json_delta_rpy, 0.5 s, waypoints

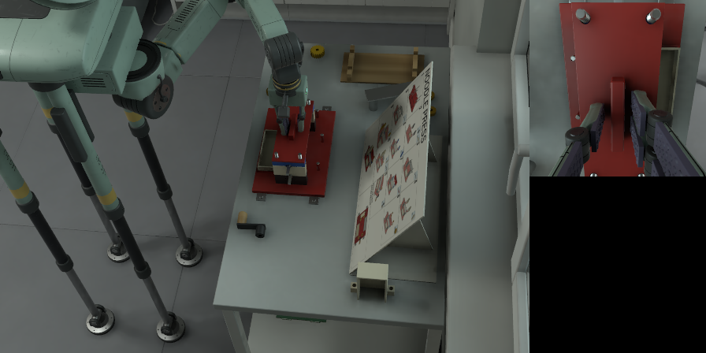R 574 9 128, 0 0 -100, -100 1 0, 26. Base. Camera 840 -1179 1560, -17 57 -80, 98 15 -11

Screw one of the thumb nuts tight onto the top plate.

{"arm": {"position": {"x": -7.2, "y": 14.1, "z": 30.0}, "rotation": {"roll": 0.0, "pitch": 0.0, "yaw": 6.4}}, "base": {"forward": -0.2, "left": 0.2, "turn_left": 0.0}}
